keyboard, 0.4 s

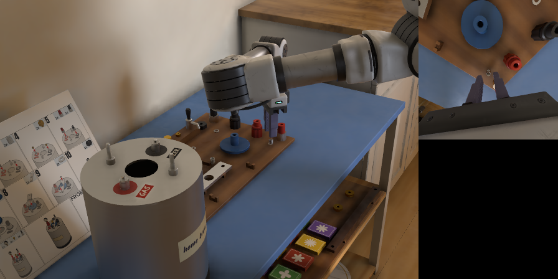R 129 719 1262, 0 100 -1, -25 1 97, 24. Base. Camera 776, -2 51 86, 100 5 0

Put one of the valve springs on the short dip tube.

> d1 f25
